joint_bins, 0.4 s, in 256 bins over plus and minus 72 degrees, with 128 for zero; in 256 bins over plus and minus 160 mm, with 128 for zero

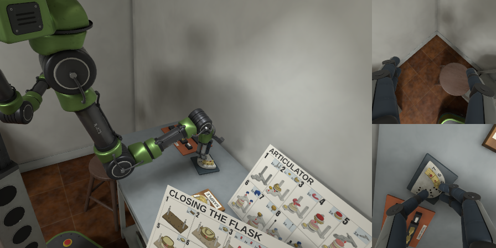R joints 30 11 99 18 -71 150, 545 -457 79, 4 -6 -100, -100 2 -5, 20, tips 0 -19 146, 12 18 147, -12 17 146. L joints 30 10 90 45 -81 58, 611 415 53, 57 20 -80, 21 -97 -9, 126, tips 0 75 145, 12 -74 147, -12 -74 147. Torso joints 699. Base. Camera -331 -768 849, 75 36 -56, 48 -87 9

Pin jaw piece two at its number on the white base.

111 108 138 131 182 125 41 128 128 128 128 128 128 128 128 128 128 128 128 128 128 128 255 128 128 128 128 128 128 128 128 128 128 128 128 128
